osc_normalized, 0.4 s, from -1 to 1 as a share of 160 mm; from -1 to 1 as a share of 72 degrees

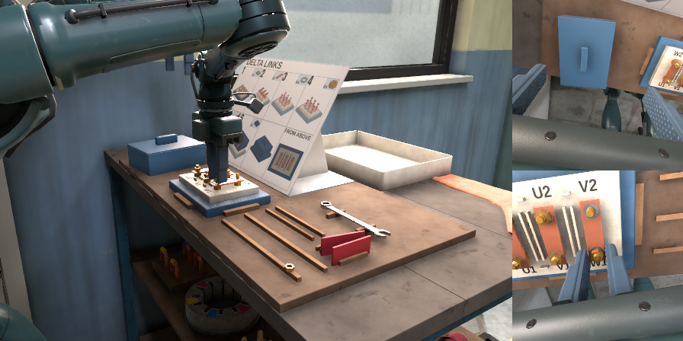R 449 24 80, 0 0 -100, 10 -99 0, 19. L 498 321 266, 0 0 -100, 0 -100 0, 110. Base. Camera 79 -711 355, 50 81 -31, 85 -53 0

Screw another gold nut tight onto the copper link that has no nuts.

[-0.004, 0.002, -0.002, -0.001, 0.000, 0.641, 0.65, 0.000, 0.000, 0.000, 0.000, 0.000, 0.000, -1.00, 0.000, 0.000, 0.000]
